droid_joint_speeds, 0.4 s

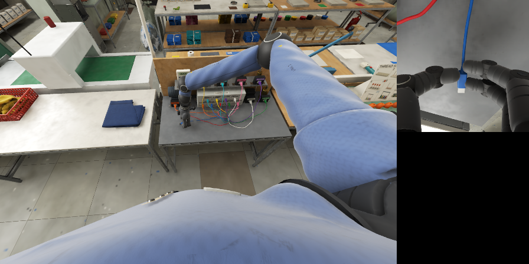R joints 84 13 -119 89 -54 -2 -35, 723 67 37, -2 12 -99, -94 -35 -2, 5, tips 0 -16 158, 15 9 159, -15 14 160. Torso joints 878. Base. Camera 127 -8 878, 52 -3 -85, -6 -100 0

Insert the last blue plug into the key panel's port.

[0.04, 0.06, 0.16, 0.07, -0.18, -0.06, 0.71, 1.00, 0.000, 0.000, 0.000, 0.000, 0.000, 0.000, 0.000, 0.000, 0.000, 0.000, 0.000, 0.000, 0.000]
